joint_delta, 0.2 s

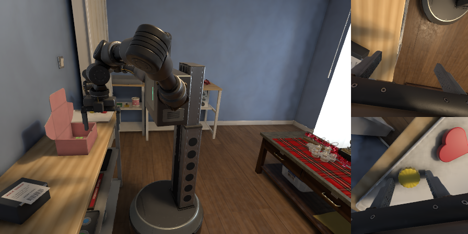R joints 108 59 -128 85 -69 11 65, 501 -537 23, 0 0 -100, -77 64 0, 65. L joints 144 47 -122 131 -76 33 -112, 390 323 243, 0 0 -100, -98 18 0, 110. Torso joints 651. Base. Camera 353 1072 569, -31 -88 -36, -95 32 5

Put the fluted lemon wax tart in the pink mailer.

R500500500500500500500460 B500500500
